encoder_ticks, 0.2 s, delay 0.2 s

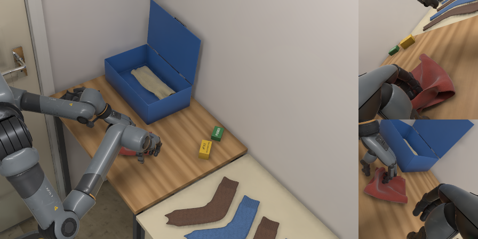R joints 5 30 -24 116 30 -69 1, 521 -157 924, 0 -1 -100, 83 56 0, 30, tips 17 24 124, 26 70 125, 6 71 124, -15 70 121. L joints 10 19 -41 94 12 -49 14, 531 41 818, 5 -4 -100, -85 53 -6, 42, tips 17 -17 124, 26 -76 124, 6 -76 124, -15 -76 121. Torso joints 761. Base. Camera -69 -1134 2242, 42 57 -70, 84 -54 7
2106,2391,1780,3367,2388,1269,2055,30,17,24,124,26,70,125,6,71,124,-15,70,121,2160,2267,1580,3120,2184,1491,2212,42,17,-17,124,26,-76,124,6,-76,124,-15,-76,121,761,0,0,2048

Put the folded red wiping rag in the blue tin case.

2107,2391,1780,3365,2389,1269,2054,30,17,23,124,25,71,124,6,71,124,-15,71,121,2162,2264,1580,3109,2181,1502,2211,32,17,-23,123,26,-72,124,6,-72,124,-15,-71,121,761,0,0,2048
